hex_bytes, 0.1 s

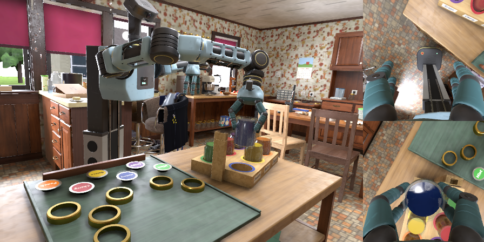R 215 152 749, -13 93 -34, -93 0 36, 51, tips 19 -33 130, 19 34 131, -19 36 131, -19 -35 131. L 56 81 1197, 0 100 0, -27 0 -96, 112, tips 19 66 131, 19 -66 131, -19 -66 131, -19 66 131. Base. Camera 340, 1 19 98, 100 -5 0

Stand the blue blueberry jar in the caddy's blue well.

7A97F88BE800800800ACF800800800800800800800800800800800800800800800800800800000800800800800800800800800800800800800800800800
